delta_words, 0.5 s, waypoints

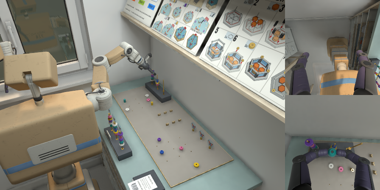R 40 812 1486, 59 76 27, 41 0 -91, 18, tips 0 -19 130, 0 16 131. L -734 681 1149, 0 100 0, 91 0 42, 126, tips 0 75 146, 0 -74 147. Base. Camera 1001, -3 56 83, 100 5 0

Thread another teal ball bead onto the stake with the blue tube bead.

R right 28 down 5 away 4 tipaway 0 close 15t500502499i500497499 L right 0 tipaway 0 B500500500
